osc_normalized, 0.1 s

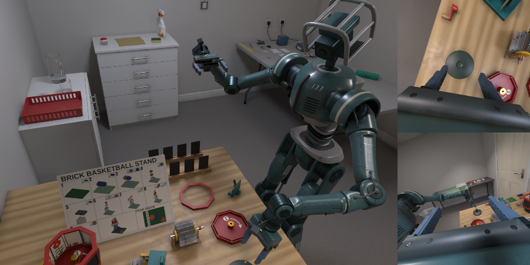R 486 -182 1313, 6 100 -7, 100 -7 -5, 110. L 562 420 909, 37 2 -93, 11 -99 2, 72. Base. Camera 949 878 1789, -30 -77 -57, -94 34 3

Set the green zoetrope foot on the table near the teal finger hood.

[0.000, 0.000, 0.000, 0.000, 0.000, 0.000, -1.00, 0.008, -0.001, -0.015, -0.005, 0.000, 0.009, 0.41, 0.000, 0.000, 0.000]
